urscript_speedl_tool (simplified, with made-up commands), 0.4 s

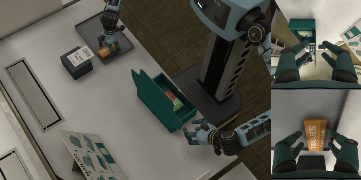R -162 1535 1096, -11 99 -8, 60 0 -80, 70, tips 19 -43 131, 19 44 131, -19 43 131, -19 -43 131. L 201 1350 569, -47 71 53, -77 -3 -64, 32, tips 19 24 131, 19 -24 131, -19 -24 131, -19 24 131. Base. Camera 2316, -1 87 49, 100 2 0

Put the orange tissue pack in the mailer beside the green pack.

right: speedl(in_tool([0.001, 0.000, 0.009, 0.00, 0.00, 0.00]), a=5)
right: rq_move(95)
right: set_thumb([0.000, 0.000, 0.000])
right: set_index([0.000, 0.000, 0.000])
right: set_middle([0.000, 0.000, 0.000])
right: set_ring([0.000, 0.000, 0.000])
left: speedl(in_tool([0.000, 0.000, 0.000, 0.00, 0.00, 0.00]), a=5)
left: rq_move(180)
left: set_thumb([0.000, 0.000, 0.000])
left: set_index([0.000, 0.000, 0.000])
left: set_middle([0.000, 0.000, 0.000])
left: set_ring([0.000, 0.000, 0.000])
set_base([0.000, 0.000, 0.000])
